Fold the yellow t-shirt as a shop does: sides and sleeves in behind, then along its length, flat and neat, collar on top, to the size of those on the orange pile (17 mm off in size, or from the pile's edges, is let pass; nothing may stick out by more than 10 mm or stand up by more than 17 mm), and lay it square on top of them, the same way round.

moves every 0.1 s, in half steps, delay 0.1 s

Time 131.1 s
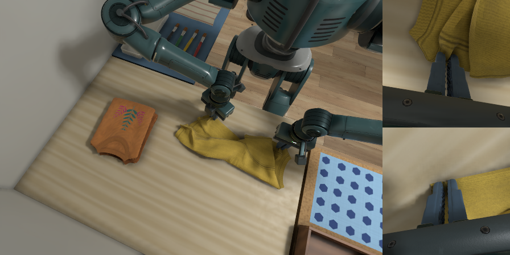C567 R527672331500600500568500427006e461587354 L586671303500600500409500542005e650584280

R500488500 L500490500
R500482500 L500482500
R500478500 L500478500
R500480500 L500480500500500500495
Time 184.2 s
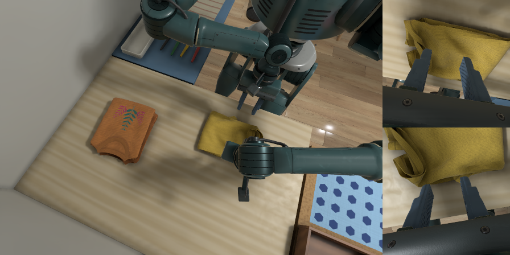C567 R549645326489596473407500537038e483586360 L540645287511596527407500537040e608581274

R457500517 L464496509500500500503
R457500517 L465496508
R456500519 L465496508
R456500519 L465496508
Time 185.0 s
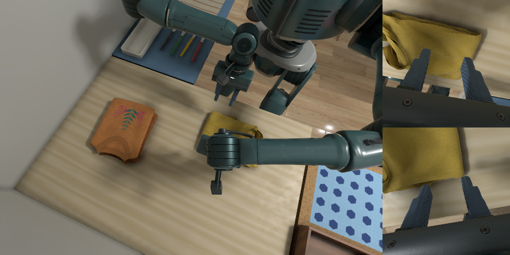C567 R531645333489595472407500537041e467585377 L525643291511596527407500537043e593582279

R454500520 L467498507
R454500520 L467498507
R453500518 L468498508
R451500520 L468498508
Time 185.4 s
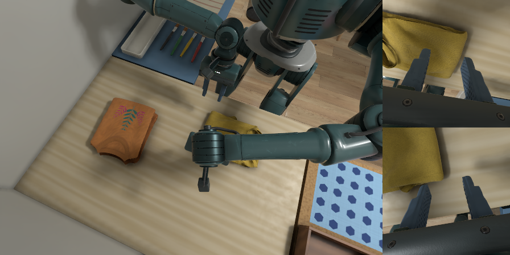C567 R521645338489595472407500537044e461583389 L517643292511596527407500537043e586582283

R451500520 L470498507
R457500517 L474500506
R463500515 L478500505
R475502510 L484500503
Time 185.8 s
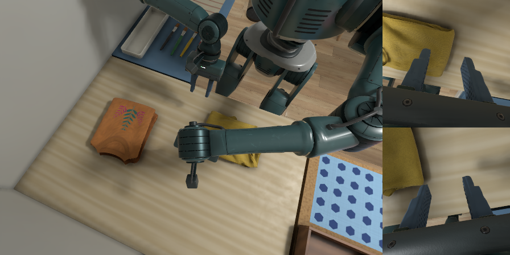C567 R511645342489595472407500537044e457582402 L511642294511596527407500537043e580582287

R484502508 L488500502
R491500505
hold
hold
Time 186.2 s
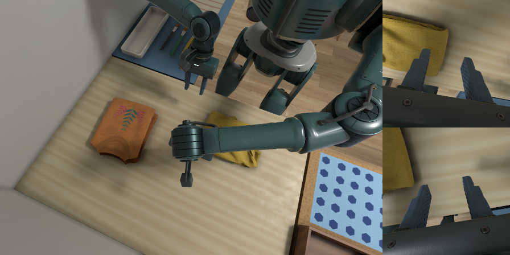C567 R507645343489595472407500537044e456582407 L509642294511596527407500537043e577583289

hold
L507498502497496500500
L515496506494490499500
L525496511493482498500
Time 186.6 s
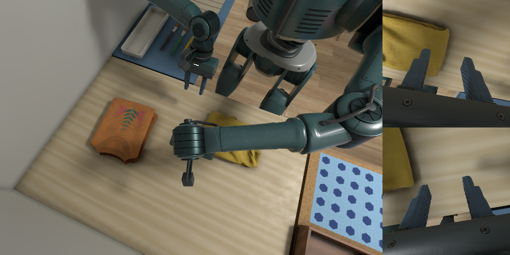C567 R506645343489595472407500537044e456582407 L510642295510596526406501535043e578582288

L533498514493478498500
L538498518492476499500
L540496516492476499500
L540496516493476498500e540480480
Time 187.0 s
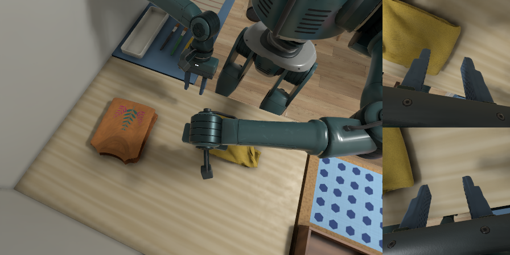C567 R506645343489595472407500537044e456582407 L516642297508597522402503521043e586580283

L540498516492476496500
L541498518490476498500
L541500518490476498500
L541500518493476498500
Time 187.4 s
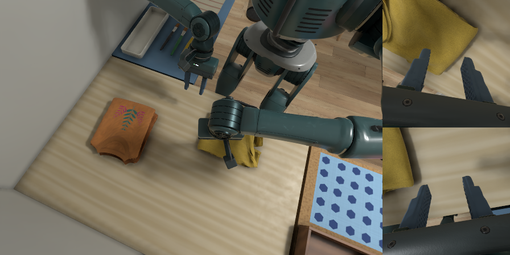C567 R506645343489595472407500537044e456582407 L525641302505599516400505501043e594576279

L542500519493476498500
L545500520492476496500
L545500520490476498500
L544502518492476499500
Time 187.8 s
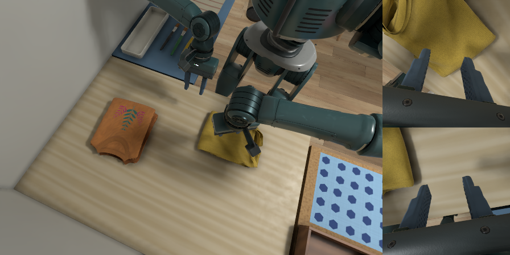C567 R506645343489595472407500537044e456582407 L535641306504599511402506483043e602574276

L547506518493476501500
L548512520493476501500
L548518523493476501500e527494495
L549524522493474501500e527496495
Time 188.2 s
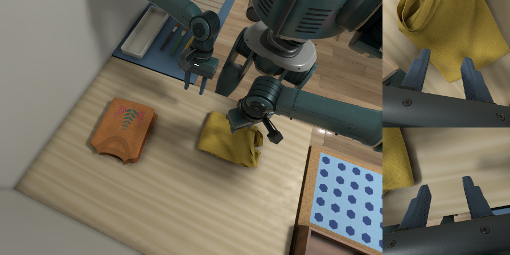C567 R506645343489595472407500537044e456582407 L545643310502600506406504465043e609572275

L548528520493476501500
L545528520494478499500
L538526518496482501500
L529518513496486501500
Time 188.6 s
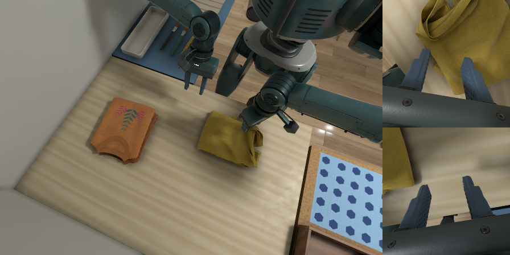C567 R506645343489595472407500537044e456582407 L553648314501600502413501451043e614573274

L519512507497492500500
L508506504
L503502500500498500500
hold
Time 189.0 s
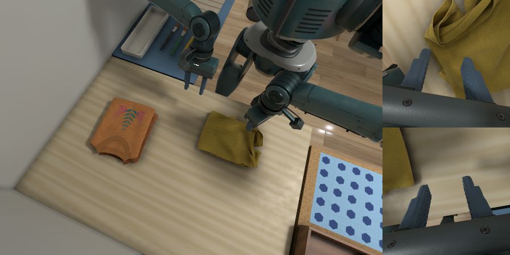C567 R506645343489595472407500537044e456582407 L558651316500600499416500445043e616574273

L500500500
hold
L501504502500502500500
L501510502500504500496
L503518503500506500500
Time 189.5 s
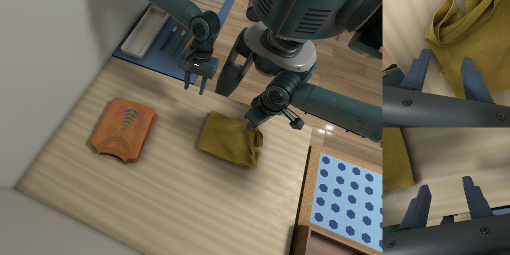C567 R506645343489595472407500537044e456582407 L558652316500600499416500445043e616574273

L504522505500506500493
L504522505500508500500
L502522506502508499496
L503524503500506500500
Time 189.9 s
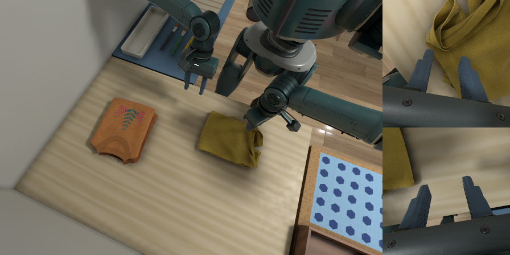C567 R506645343489595472407500537044e456582407 L559656317500600500413500450031e615577273

L503524503500506500500
L501522502500506500500
L501522502500506500500
L500522500
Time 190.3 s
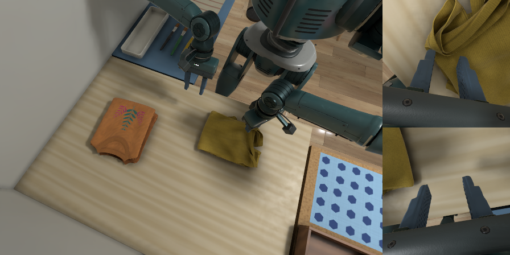C567 R506645343489595472407500537044e456582407 L559661317500600500411500454030e614580273

L500522500500502500497
L500522500500502500500
L500518500
L500512500
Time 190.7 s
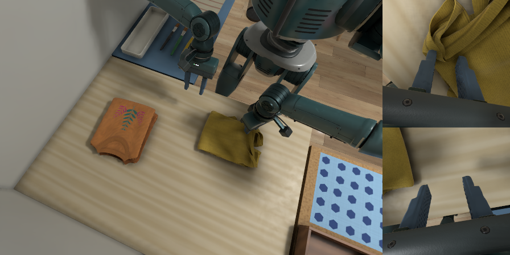C567 R506645343489595472407500537044e456582407 L559666317500600500410500455027e613582273

L500508500
L500504500500502500500
Le497494500
hold
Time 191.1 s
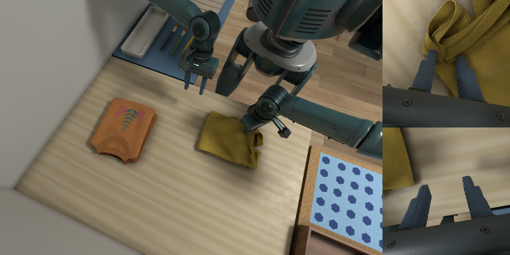C567 R506645343489595472407500537044e456582407 L559667317500600500410500456027e613584274

hold
L500500500500500500492
hold
hold
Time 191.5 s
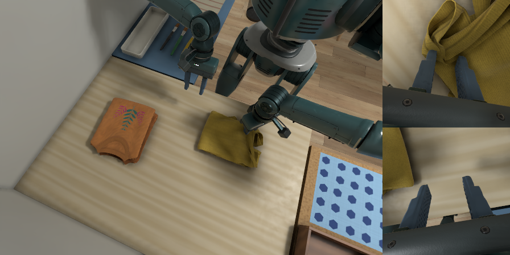C567 R506645343489595472407500537044e456582407 L559667317500600500410500456022e612583274

hold
L500500500500500500492
hold
hold
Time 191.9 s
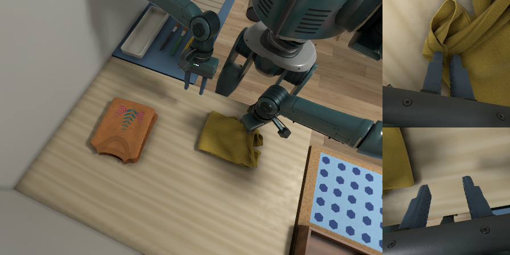C567 R506645343489595472407500537044e456582407 L559667317500600500410500456011e612583274

hold
L500500500500500500494
L500500500500500500494
hold
hold
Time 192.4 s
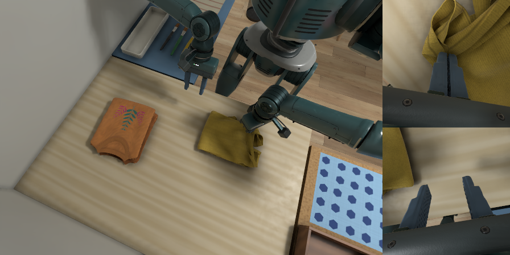C567 R506645343489595472407500537044e456582407 L559667317500600500410500456001e612583274

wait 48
L502498499
L503494500500502500500
L504490502500506500500
L505486503500508500500
L507486502501506502500
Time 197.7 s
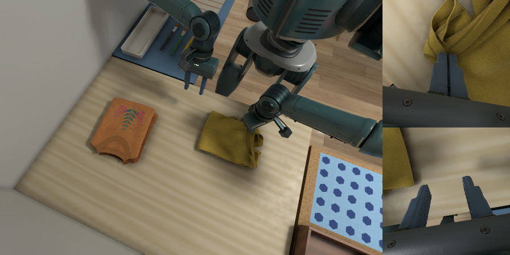C567 R506645343489595472407500537044e456582407 L560666317500600500409500459001e613582273

L507488502501506502500
L505488503500506500495
L504490502500506500500
L501492502500504500500
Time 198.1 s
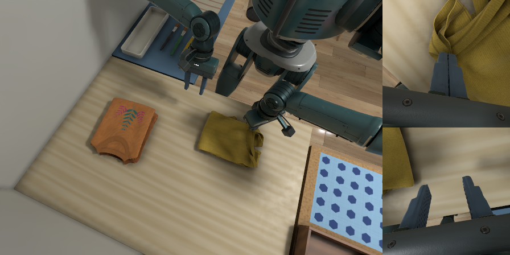C567 R506645343489595472407500537044e456582407 L561663318500600500407500463000e615580273

hold
L500498500500502500500
hold
hold
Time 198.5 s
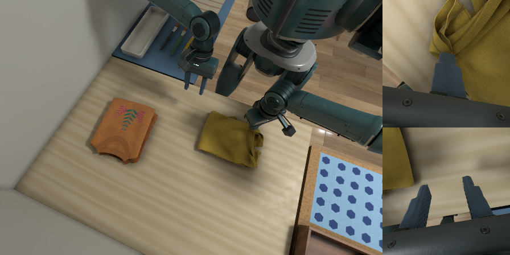C567 R506645343489595472407500537044e456582407 L561662318500600500406500465000e615580273

hold
L501494494502504499500
L499490490502510499500
L499486483500516500500
L498484478500522500500
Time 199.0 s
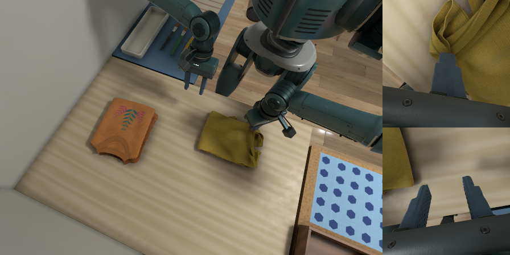C567 R506645343489595472407500537044e456582407 L561661317500600501406500467000e616579273

L497486474500524500500
L498492476500524500500
L501496479500522500500
L500496482500518500500
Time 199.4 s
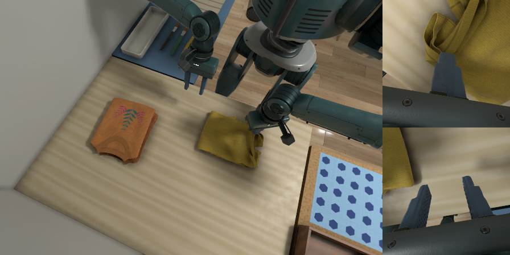C567 R506645343489595472407500537044e456582407 L561658312500600500401500484000e619576273

L500498484500514500500
L499500490500510500500
hold
hold
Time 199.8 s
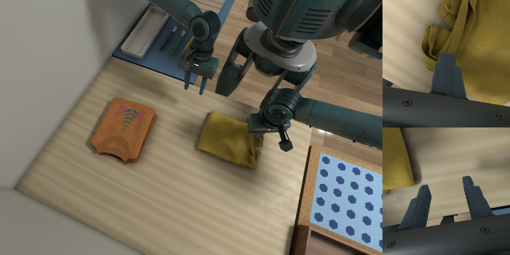C567 R506645343489595472407500537044e456582407 L561658309500600500400500496000e621575273

hold
L500506500
L500510500
L500516500
L500520500
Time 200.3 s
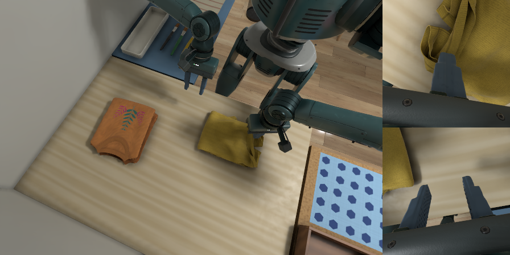C567 R506645343489595472407500537044e456582407 L561659309500600501400500496000e621576273

L500522500499500498500e492506499
Re500494497 L501520502e487504500
R500500500 L498514501
L501512502
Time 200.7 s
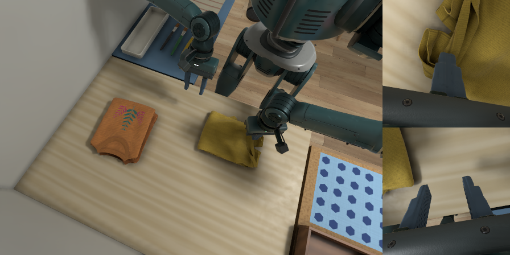C567 R506645344489595472407500537044e456582407 L561663309501600500400501496000e619578273

L501510502
L501506502
L503502503
L504502505
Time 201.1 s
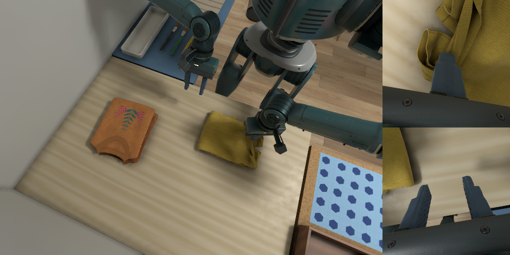C567 R506645343489595472407500537044e456581407 L561665309501600500400501496000e618579273

L508500509
L510500512
L512500514
L512500514
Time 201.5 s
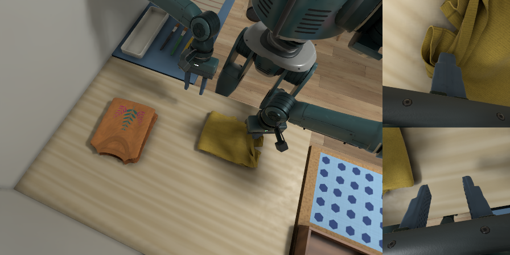C567 R507645343489595472407500537044e456581407 L562665311501600500400501496000e619579273

L512500514
L512498511
L512498511
L510496509
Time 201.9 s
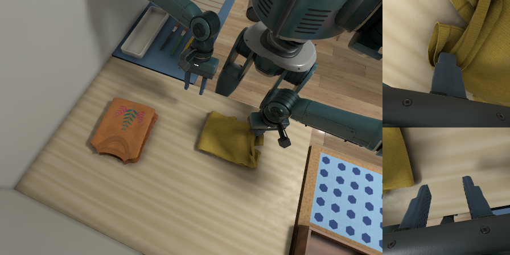C567 R507645343489595472407500537044e456581407 L565665314501600500400501496000e619580273

L512496508
L512496508
L512498508
L512500508
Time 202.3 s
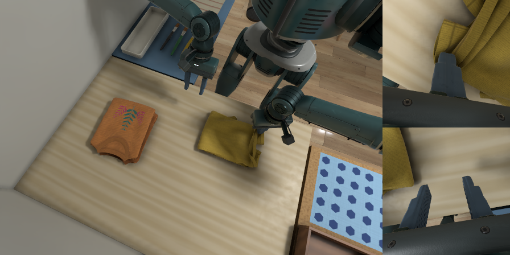C567 R507645343489595472407500537044e456581407 L567665315501600500400501496000e621579273

L514500507
L514500507
L515502506
L515502506
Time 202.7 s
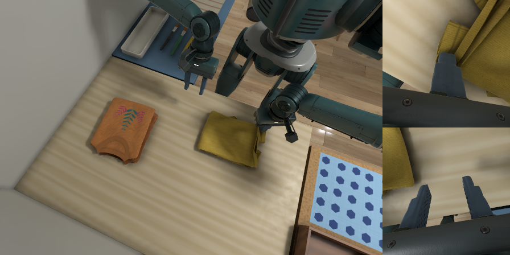C567 R507645343489595472407500537044e456581407 L570664317501600500400501496000e622580273

L515502506
L515502506
L515502503
L514502501
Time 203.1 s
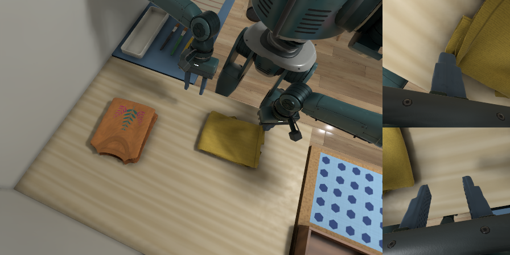C567 R506645343489595472407500537044e456581407 L573665318501600500400501496000e625580273

L514502501
L514502501
L514504498
L514504498
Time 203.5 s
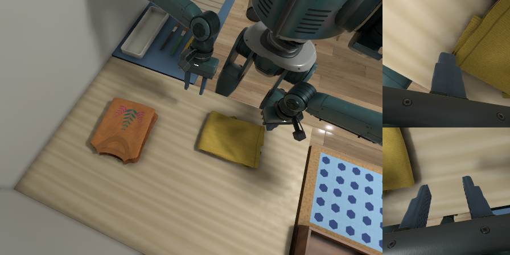C567 R506645343489595472407500537044e456581407 L576665319501600500400501496000e628581273

L514504498
L512504498
L509504498
hold
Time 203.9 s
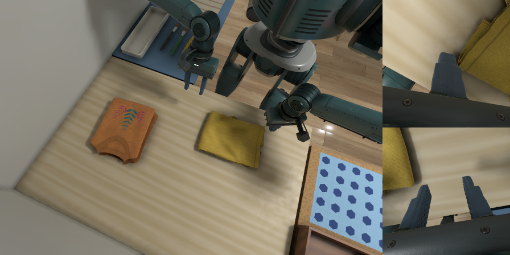C567 R507645343489595472407500537044e456581407 L579666318501600500400500496000e631581273

L502500499
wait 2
L500500500
L500498500500500500510
L502484499498502501507e504484499
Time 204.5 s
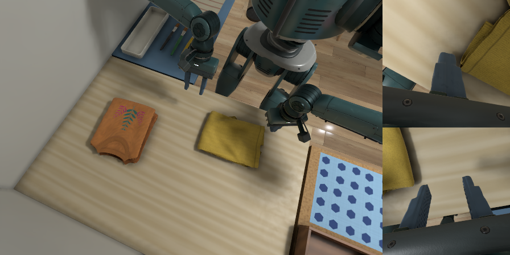C567 R507645343489595472407500537044e456581407 L580666318501600500400501496000e632581273

L505470496498502501511e514474501
L503458495500504500500e521468501
L501452494503506500508e524468504
L491452489504510499500
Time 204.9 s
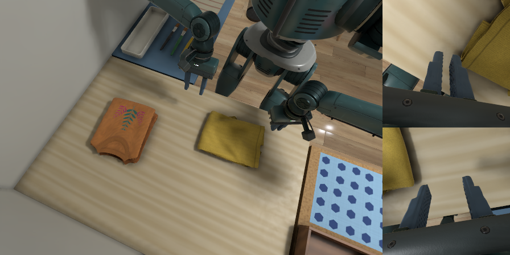C567 R507645343489595472407500537044e456582407 L581661317500600499400500498011e634577273

L480460483506512498505
L465466474509512498500
L456468466509510498505
L450472461509510498500
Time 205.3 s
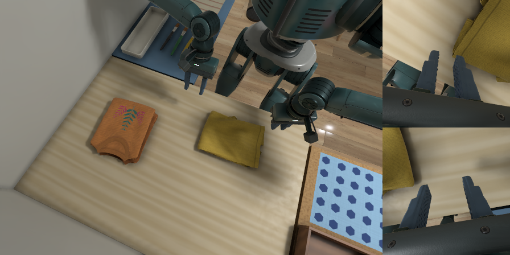C567 R506645343489595472407500537044e456581407 L577652314501600504400501506021e636571274

L443476459506512498505
L439480457506512498500
L439484457507512499504
L445492462507510499500e456496500
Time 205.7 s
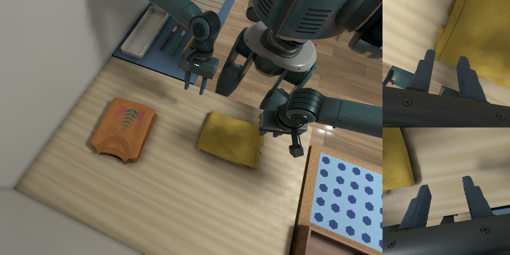C567 R507645343489595472407500537044e456581407 L565646305503600509401502514031e629568274

L448496468507510499500
L447498474507508499500
L447500477504506499503
L446500480504506499500
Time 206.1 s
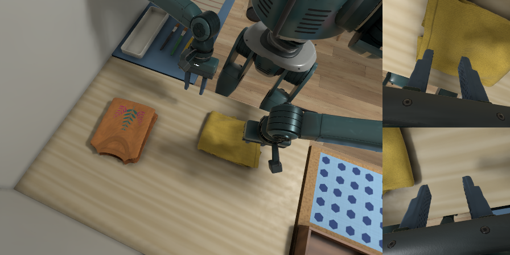C567 R507645343489595472407500537044e456581407 L553645298505599514402502521035e620569274

L445500481506506501500
L442500483506506501500
L440500485504506499503
L439500489504506499500
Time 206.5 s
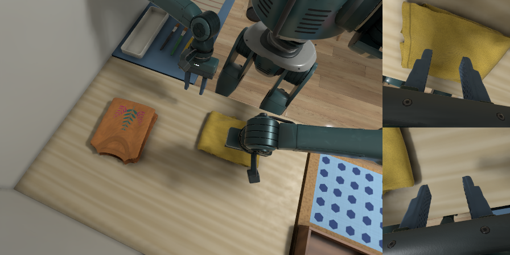C567 R507645343489595472407500537044e456581407 L543645294506598518403502525038e609571275

L437500493506506501500
L435500494506508501500
L434500495506506501500
L432500497506506501500
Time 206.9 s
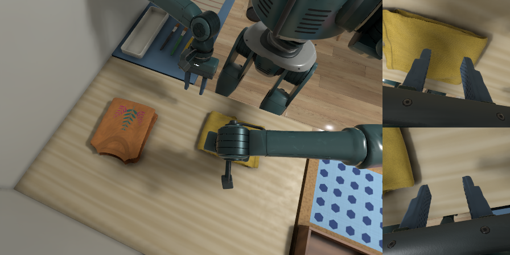C567 R507645343489595472407500537044e456581407 L528645292508597522405501531041e596575278

L433500498504506499503
L439500499504506499500
L449500501503504500500
L462502501503502500500
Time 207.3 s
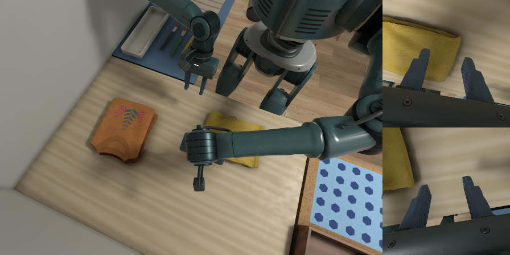C567 R506645343489595472407500537044e456581407 L514645292510596526406501535044e581579285

L474500501501502502500
L487500500
hold
hold
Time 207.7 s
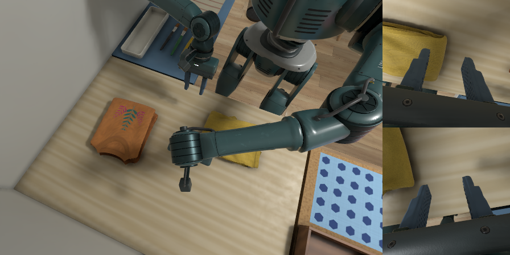C567 R506645343489595472407500537044e456581407 L508645292510596527407500537044e575580290

R509504495500500497500 L503504503500500497500
R518508490499500496497 L506508508501500494497
R528512484496500493500 L510514512498500491500
R536516481492500491500 L513516515497500490500
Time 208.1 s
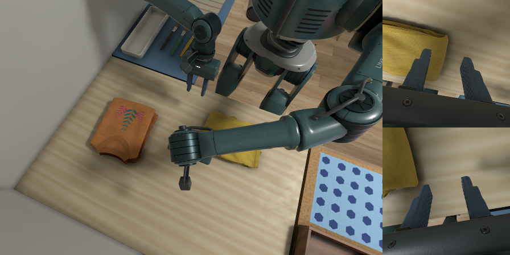C567 R509646342491596472407502537041e456582405 L508646293513595527407502537041e574581291

R537520479492500491500 L514520517498500488500
R536522481494500490497 L513522518500500487497
R533522480495502491500 L511524517500500487500
R534524482495500491500 L511524517499500490500
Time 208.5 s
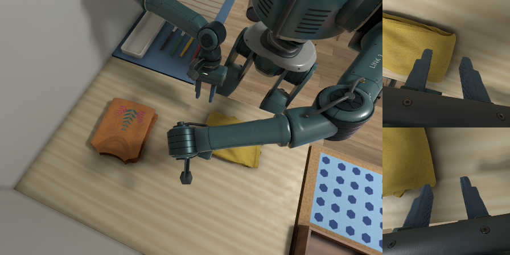C567 R517650338498594467408511537038e458587400 L511650297521594526408511537038e573583292

R533528483495500491500 L511528517498500491500
R528528484496500493500e507518481 L510528518496500493500
R524528488498500494500 L506528516498500494500
R521524491497500497500 L506524513499500496500
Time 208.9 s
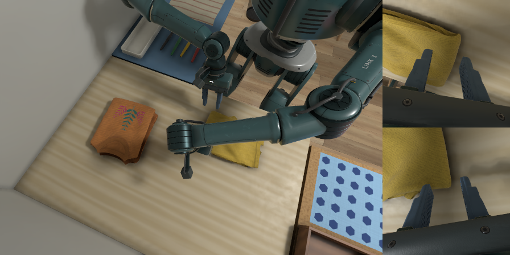C567 R523656334503593465408517536038e460592396 L513656300527593524408517536038e571586294

R516520494497500497500 L505520509
R509512495 L502512506499500498500
R503506497 L501506504
hold
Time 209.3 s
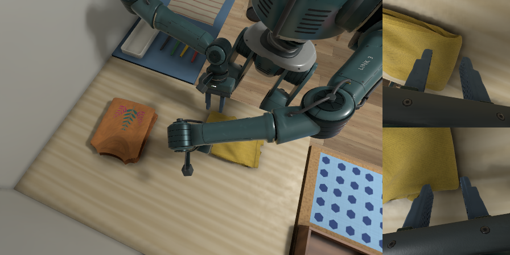C567 R526660333505593463409519536038e461596393 L514660302529593524409519536038e570588295

hold
hold
R500502500 L499502498
R502506499 L500508497
R502510496 L502510499
